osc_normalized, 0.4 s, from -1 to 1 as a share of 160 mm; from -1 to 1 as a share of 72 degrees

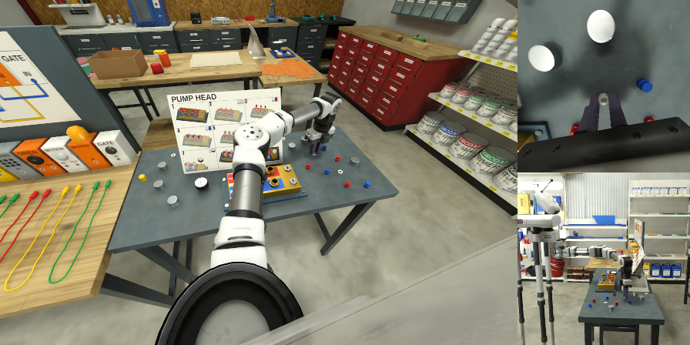R 733 -445 26, 1 -1 -100, 13 -99 1, 17. Base. Head -18 48. Camera 245 -24 540, 64 -21 -74, -31 -95 0

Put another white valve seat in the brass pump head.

[-0.113, 0.343, 0.241, 0.000, 0.000, 0.000, 0.77, 0.000, 0.000, 0.000, 0.000, 0.000]
